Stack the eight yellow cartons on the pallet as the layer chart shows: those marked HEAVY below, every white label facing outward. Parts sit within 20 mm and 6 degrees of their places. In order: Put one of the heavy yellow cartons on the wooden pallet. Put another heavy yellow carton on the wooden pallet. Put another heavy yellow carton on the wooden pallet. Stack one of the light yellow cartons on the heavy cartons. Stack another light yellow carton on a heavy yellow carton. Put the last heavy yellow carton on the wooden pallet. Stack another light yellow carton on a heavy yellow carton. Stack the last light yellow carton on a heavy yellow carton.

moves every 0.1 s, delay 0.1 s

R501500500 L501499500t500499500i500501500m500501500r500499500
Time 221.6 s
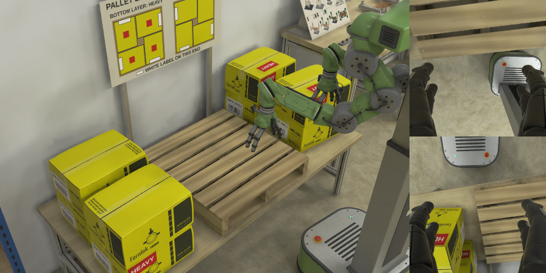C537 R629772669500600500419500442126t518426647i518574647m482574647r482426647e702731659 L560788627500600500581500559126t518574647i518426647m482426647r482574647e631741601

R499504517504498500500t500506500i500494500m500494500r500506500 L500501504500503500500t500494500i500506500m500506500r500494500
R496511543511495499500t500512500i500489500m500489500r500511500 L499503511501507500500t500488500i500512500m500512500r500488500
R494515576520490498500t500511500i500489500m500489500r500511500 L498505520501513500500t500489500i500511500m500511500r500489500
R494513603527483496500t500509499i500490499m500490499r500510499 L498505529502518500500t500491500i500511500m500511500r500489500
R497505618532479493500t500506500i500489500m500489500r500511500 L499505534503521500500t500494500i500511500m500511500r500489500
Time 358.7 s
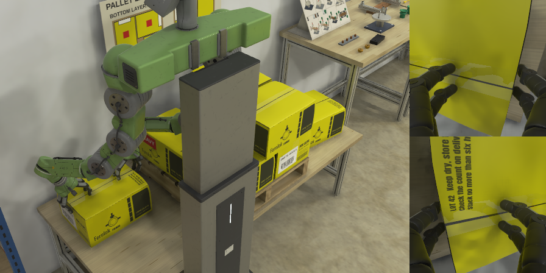C537 R405841632473593474433462436084t518441646i518541646m482541646r482440645e486753619 L363840593529592527433540437088t520563645i518459646m482459646r482563644e411754550

R493475495 L508477507
R491463499 L507468509
R491455503 L508461512
R491450506 L507455515
R490446509 L506452518
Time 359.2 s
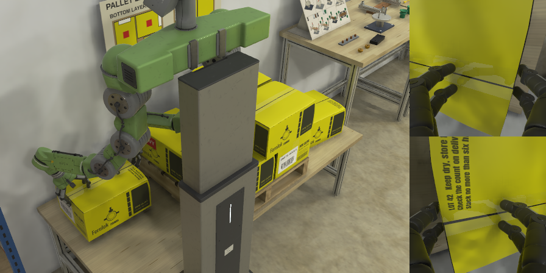C537 R405828634472592473433461437086t519439646i518541646m482541646r482438645e490751617 L363826595529592527433540437089t520564645i518459646m482459646r482564644e415752549

R490445509498501503500 L505451519
R490444509 L505450519
R491444509 L506449519502500498500
R492443508 L506449519
R492444508 L506449519e491485509
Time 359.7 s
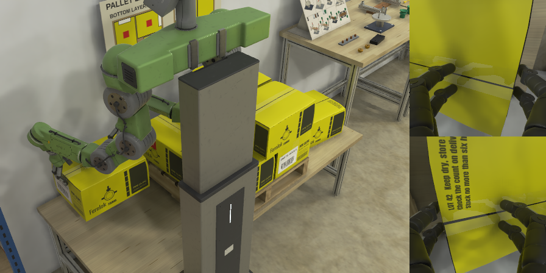C537 R404803641471592473433460437086t519438646i518541646m482541646r482438645e489745620 L362802602528592527433539437089t520564645i518459646m482459646r482564644e414746552

R492444508e488485510 L505448520e493491507
R492444508 L505448520
R492445508 L504449520
R492446507 L505450519
R493452505 L506454517
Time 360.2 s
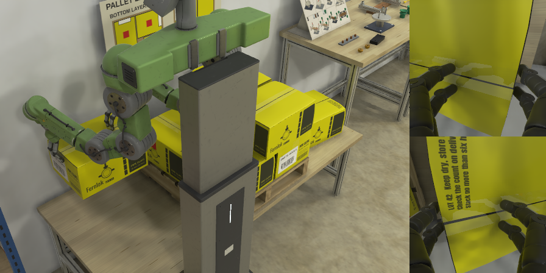C537 R402778648471592473433460437086t519438646i518541646m482541646r482438645e484736625 L361777609529592527433539437089t520564645i518459646m482459646r482564644e409736556

R494459503 L507461515
R495473500 L507475512
R495486496
hold
hold
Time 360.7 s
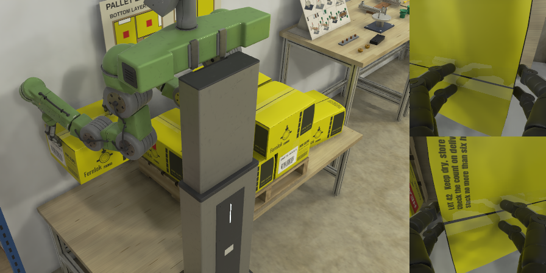C537 R402766651472592472433460437086t519438646i518541646m482541646r482438645e482731627 L361765612529592527433540437089t520564645i518459646m482459646r482564644e407728558

hold
B498495500
B495485500
B491474500
B487464500
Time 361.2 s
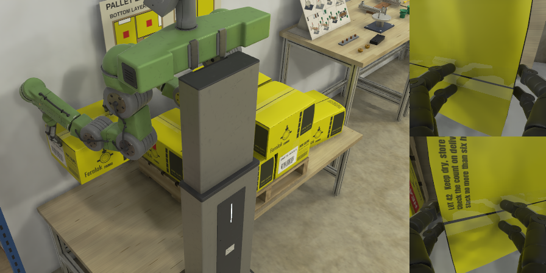C537 R404766652472592472433461437086t519438646i518541646m482541646r482438645e487731629 L363766613530592527434540437089t520564645i518459646m482459646r482564644e413728560

B484455500
B481446499
B479441499
B477437500
B477435500
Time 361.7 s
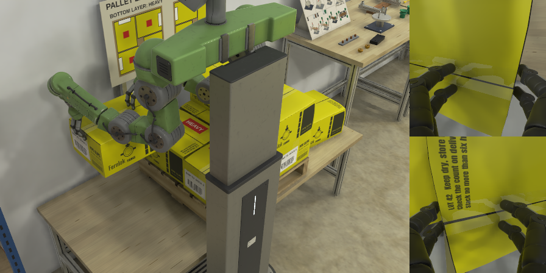C537 R431766664471592472433460437086t519438646i518541646m482541646r482438645e514731641 L390765625529592527433540437089t520564645i518459646m482459646r482564644e439728572

B476433500
B477435499
B478438500
B480444500
B483451500
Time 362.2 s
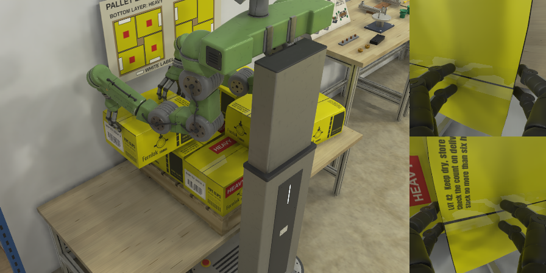C537 R464766678471592472433460437086t519438646i518541646m482541646r482438645e545731655 L422765639529592527433539437089t520564645i518459646m482459646r482564644e471728586

R492494492 B486459499
B489469500
B492479500
hold
hold
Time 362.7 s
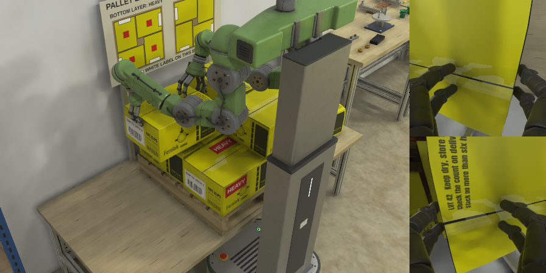C537 R481766686471592472433460437086t519438646i518541646m482541646r482438645e559731661 L439765647529592527433539437089t520564645i518459646m482459646r482564644e485728592

hold
hold
hold
hold
R496492509 L509493521
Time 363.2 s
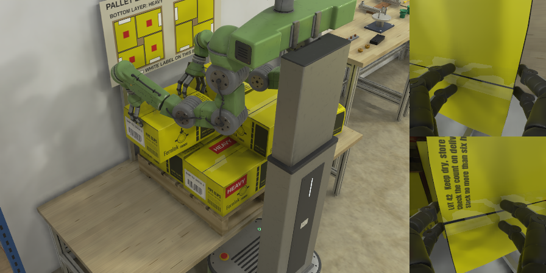C537 R479766685472592472433460437086t519438646i518541646m482541646r482438645e559731661 L438765646529592527433540437089t520564645i518459646m482459646r482564644e485728592

R492491523 L505493536e489492518
R489492534 L502495546e487488524
R488496535 L501498547
R490503526499500503500 L503505538503499499500
R493508514 L506509526
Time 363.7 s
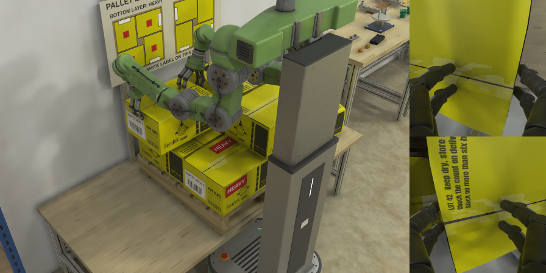C537 R477766701472592472433460437086t519438646i518541646m482541646r482438645e553727672 L436765662530592526433540437089t520564645i518459646m482459646r482564644e479725602

R496510502 L508512514
R496507495 L509509508
R495503493 L508504506
hold
hold
